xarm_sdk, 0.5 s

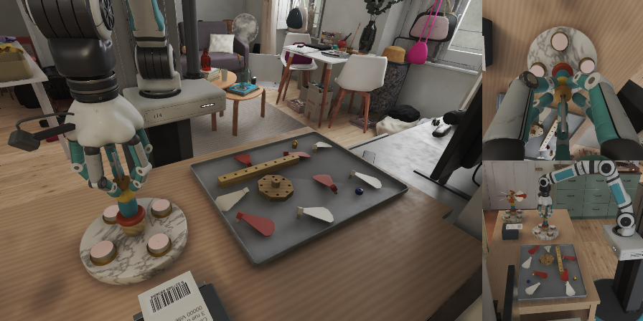R 562 -233 154, -1 0 -100, -81 59 1, 33, tips 0 -25 146, 23 -8 147, 14 20 147, -14 20 147, -23 -7 146. Base. Camera 959 -258 431, -68 47 -56, 55 83 3
arm.set_servo_cartesian([562.4, -233.0, 153.9, 179.7, -0.4, -126.0])
arm.set_gripper_position(180)
arm.move_thumb(0.0, -24.9, 146.5)
arm.move_index(23.4, -8.3, 146.7)
arm.move_middle(14.3, 19.8, 146.7)
arm.move_ring(-14.2, 20.3, 146.6)
arm.move_little(-23.1, -7.2, 146.5)
base.move(0.0, 0.0, 0.0)

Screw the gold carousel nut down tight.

arm.set_servo_cartesian([562.3, -233.3, 153.8, 179.7, -0.4, -126.2])
arm.set_gripper_position(50)
arm.move_thumb(0.0, -16.1, 146.5)
arm.move_index(16.7, -5.5, 146.9)
arm.move_middle(12.5, 16.3, 147.1)
arm.move_ring(-9.2, 13.3, 146.8)
arm.move_little(-15.9, -4.6, 146.7)
